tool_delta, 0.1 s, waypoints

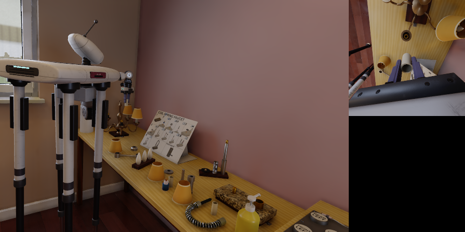R -381 283 1936, -2 100 1, 51 0 86, 26. Base. Camera 637, 2 19 98, 100 -9 0

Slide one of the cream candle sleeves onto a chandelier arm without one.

R499500500499499500498 B510543538
